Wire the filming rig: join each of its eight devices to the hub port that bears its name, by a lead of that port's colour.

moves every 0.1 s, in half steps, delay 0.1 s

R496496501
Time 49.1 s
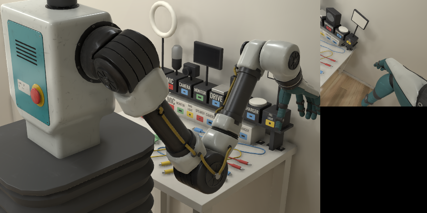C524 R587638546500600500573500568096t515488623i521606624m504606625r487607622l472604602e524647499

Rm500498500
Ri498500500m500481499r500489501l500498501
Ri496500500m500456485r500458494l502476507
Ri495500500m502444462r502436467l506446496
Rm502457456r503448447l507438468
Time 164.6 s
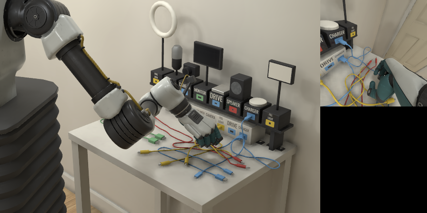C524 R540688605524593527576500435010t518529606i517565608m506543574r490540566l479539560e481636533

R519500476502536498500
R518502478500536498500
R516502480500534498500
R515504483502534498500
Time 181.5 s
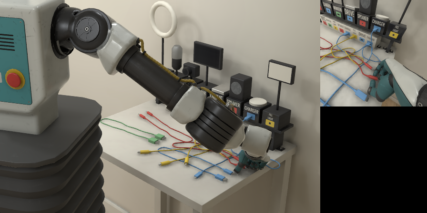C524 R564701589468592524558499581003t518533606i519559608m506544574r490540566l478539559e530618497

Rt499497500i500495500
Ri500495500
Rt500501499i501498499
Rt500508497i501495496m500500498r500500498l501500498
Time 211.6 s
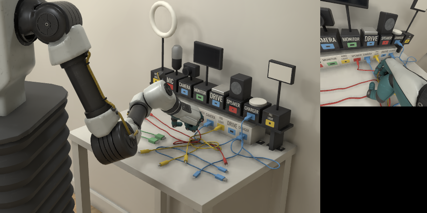C524 R524689638494589545599499516014t517526607i518567608m507544574r490540566l479539560e473650536

R501496484500462500500
R501496484500462500500
R499496484498462500500
R499496484498462500500
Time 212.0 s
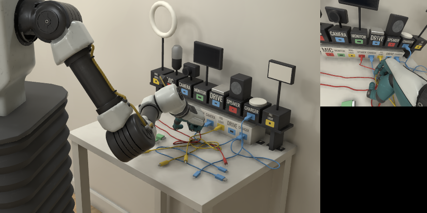C524 R523689634482589541591499542014t517526607i518567608m507544574r490540566l479539560e484641527

R501496484500462500500
R501498484500464500500
R501496484500464500500
R499496486500462498500
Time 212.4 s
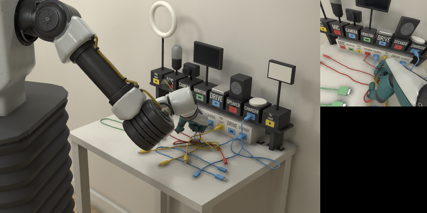C524 R523689630471590534575499566014t517526607i518567608m507544574r490540566l479539560e495629522

R499496486498462498500
R499496484498462500500
R499496484498462500500
R499496486500464500500
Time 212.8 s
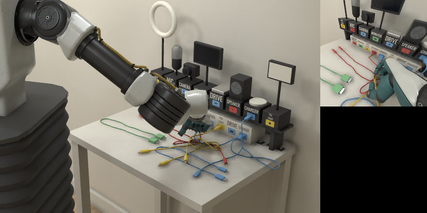C524 R523689626464590524554500584014t517526607i518567608m507544574r490540566l479539560e504617522

R499496486500462498500
R499496484498462498500
R495496485498462500500
R495496485500462500500
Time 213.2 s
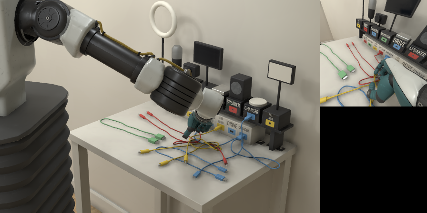C524 R524689622460591512529500596014t517526607i518567608m507544574r490540566l479539560e510609526

R495494487500460500500
R497494484500460500500
R497496484500462500500
R497498484500462498500
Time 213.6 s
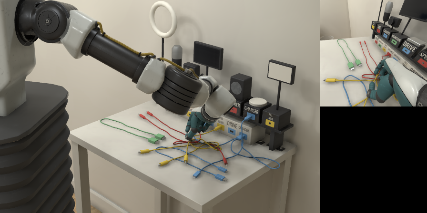C524 R523689618458591501501500600014t517526607i518567608m507544574r490540566l479539560e510611530

R497498484500464498500
R497498484500466500500
R497502484500466500500
R497502484500466498500
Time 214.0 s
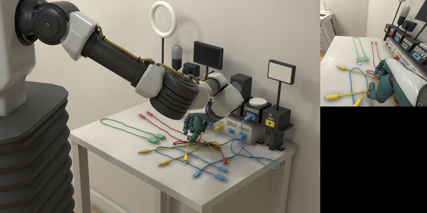C524 R523689614460591490475500597014t517526607i518567608m507544574r490540566l479539560e509617535

R496502482500466498500
R496502482498466500500
R499504484498468500500
R497504484500468498500
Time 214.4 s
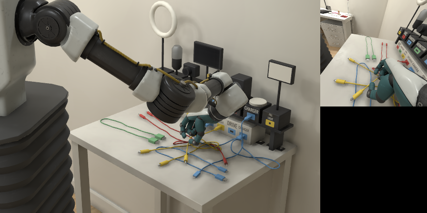C524 R523690610464591480451500587014t517526607i518567608m507544574r490540566l479539560e507622542

R496502482500468498500
R496502482500468498500
R496504482500468500500
R496502482500466500500
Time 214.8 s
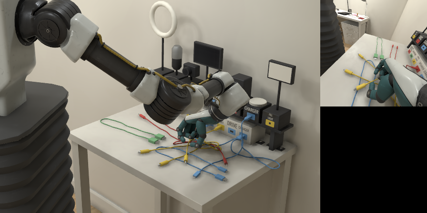C524 R523691607470591472432500573014t517526607i518567608m507544574r490540566l479539560e505626548

R496502482500468498500
R497502484500470498500
R497502486500476500500
R496500491500482500500
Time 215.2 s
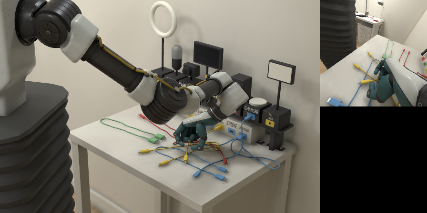C524 R523693603478592466417500555014t517526607i518567608m507544574r490540566l479539560e503629553

R497498495500490500500
R497496496
R498496498
hold
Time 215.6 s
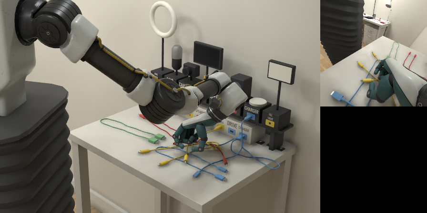C524 R523693601480591465412500548014t517526607i518567608m507544574r490540566l479539560e502630555

R498496498500498498500
R495498497502494498500t500504499i500497499r500500499l500500499
R494502493504490497500t500501500i500499500r500501500l501500500
R492506491505486497500t500505498i500496498m500500499r500500499l500500499
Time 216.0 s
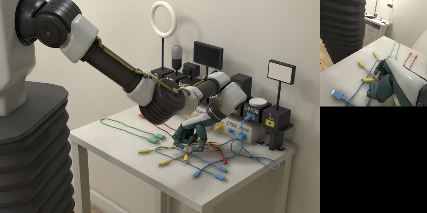C524 R523693601483592465411500545012t517528606i518566607m507544574r490540566l478539559e502630555

R492506489507482496500t500499500i500500501m500500501r500500501l500500501
R492508489507482496500
R494510491505484497500
R495514495i500501500
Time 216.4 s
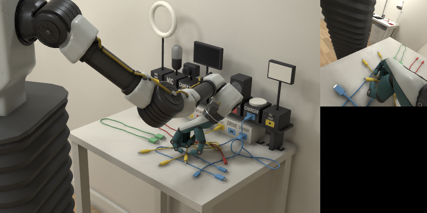C524 R522696599489594468406501534012t517528606i518566608m507544574r490540566l478539560e501631553

R497516496502496500500
R498516498
R498514500
R498508500
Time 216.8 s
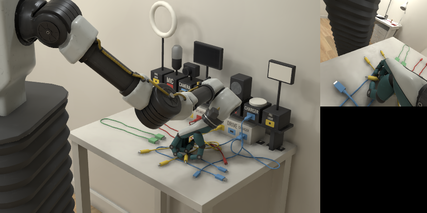C524 R522700598490594469405500531012t517528606i518566608m507544575r490540566l478539560e499633554

hold
hold
hold
Rt500501500i500499500
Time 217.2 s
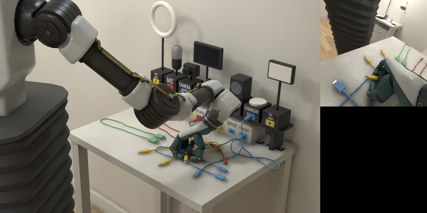C524 R522701599490594469405500531012t517528606i518566608m507544575r490540566l478539560e498633555

Rt500505500i500495500
hold
Ri500495500
R498498498t500502500i501495500
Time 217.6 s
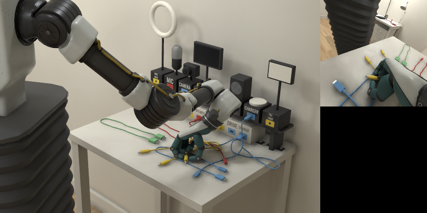C524 R522701599490594469405500531007t517532606i518563608m507544575r490540566l478539560e498633555

Ri501495500
Rt500496500i501495500
Rt500496500i500495500
Ri500495500
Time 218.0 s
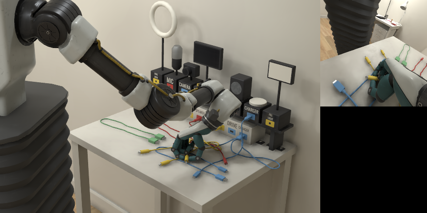C524 R522701599490594469405500531005t517531606i519558608m507544575r490540566l478539560e498633555

Ri500495500
Ri501495499
Rt500501500i500499499
Rt501507497i501494496m500500498r500500498l501500498
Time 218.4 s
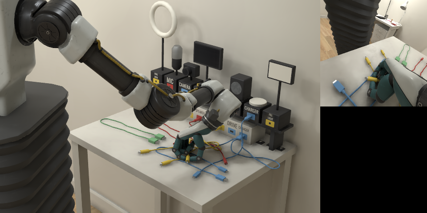C524 R522701599490594469405500531005t517529607i519553608m507544575r490540566l478539560e498633555

Rt501513495i502490493m500500497r500500497l501500497
Rt502515493i503487491
R498490498t501513493i503486491m500500497r500500497l501500497
R498480500t501513493m500500497r500500497
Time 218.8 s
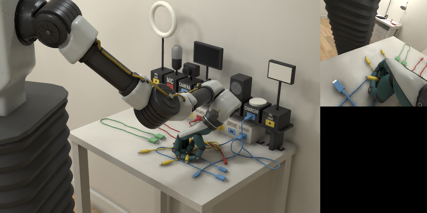C524 R522701599490594469405500531000t518533606i519554608m507544572r490540564l479539557e498633555

R498470500i503485491m500500497l501500497
R496462499m500500497r500500497
R496468499
Rm500500497r500500497l500500498
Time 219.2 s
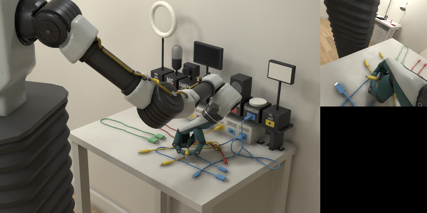C524 R522695598491594469405501531000t518534606i519554608m507544568r490540560l480539554e501631552

hold
R498496500m500500497r500501498l500501498
hold
Rm500500497r499501499l500501499
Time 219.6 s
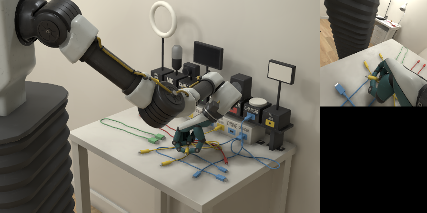C524 R522694599490594468405500531000t518534606i519554608m507544565r491540558l479539552e501630551

R498496502500506500500
R497496507498514500500m500501499r499501499l500501499
R496494509498522500500
R497494513500528500500
